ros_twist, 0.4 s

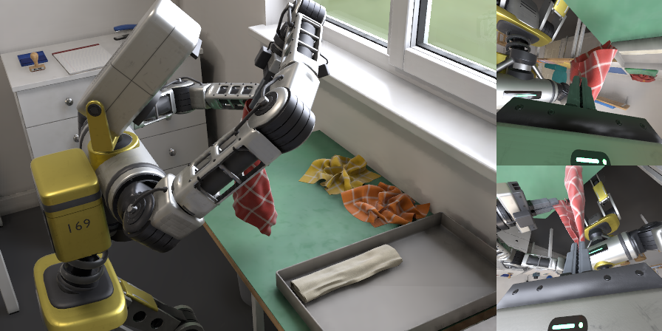R 336 -59 368, -46 22 -86, -42 -91 0, 2. L 346 4 181, -63 -63 -45, 71 -71 0, 2. Base. Camera -143 -1078 875, 35 79 -50, 90 -43 -5

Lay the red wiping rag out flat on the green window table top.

right_twist: {linear: {x: 0.010, y: -0.004, z: 0.000}, angular: {x: 0.00, y: -0.02, z: -0.07}}
right_gripper: {position: 0.004}
left_twist: {linear: {x: 0.010, y: 0.012, z: 0.003}, angular: {x: 0.06, y: -0.05, z: 0.04}}
left_gripper: {position: 0.000}
cmd_vel: {linear: {x: 0.000, y: 0.000}, angular: {z: 0.000}}
